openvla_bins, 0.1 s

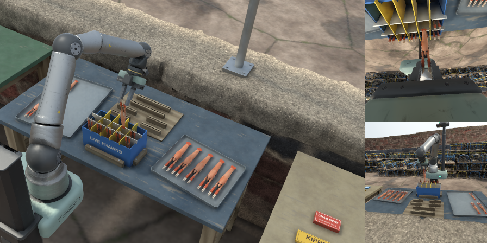R -247 -84 1691, -36 93 11, 88 37 -28, 25. Base. Camera 1401, 11 -74 -67

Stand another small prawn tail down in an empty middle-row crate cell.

128 134 134 128 128 128 46 128 128 128
